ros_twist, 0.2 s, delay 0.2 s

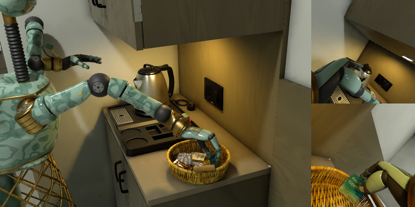R 567 -424 71, 33 -34 -88, 43 -78 46, 3, tips 13 31 104, 18 46 105, 3 46 105. L 301 27 289, 81 -55 -21, -57 -82 0, 81, tips 13 10 103, 18 -89 104, 3 -89 105. Camera 171 -1149 582, 27 89 -38, 95 -32 -6

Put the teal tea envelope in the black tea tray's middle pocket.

right_twist: {linear: {x: -0.013, y: 0.031, z: 0.056}, angular: {x: 0.00, y: 0.00, z: 0.00}}
right_gripper: {position: 0.000}
right_thumb: {thumb_x: 0.000, thumb_y: 0.000, thumb_z: 0.000}
right_index: {index_x: 0.000, index_y: 0.000, index_z: 0.000}
right_middle: {middle_x: 0.000, middle_y: 0.000, middle_z: 0.000}
left_twist: {linear: {x: 0.000, y: 0.000, z: 0.000}, angular: {x: 0.00, y: 0.00, z: 0.00}}
left_gripper: {position: 0.081}
left_thumb: {thumb_x: 0.000, thumb_y: 0.000, thumb_z: 0.000}
left_index: {index_x: 0.000, index_y: 0.000, index_z: 0.000}
left_middle: {middle_x: 0.000, middle_y: 0.000, middle_z: 0.000}
